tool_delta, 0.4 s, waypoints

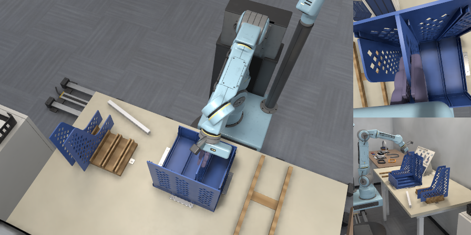R 73 971 406, -24 80 -55, -92 0 40, 3. Base. Camera 1252, -1 86 51, 100 1 0

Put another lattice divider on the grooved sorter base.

R478498528500499500498 B500500500
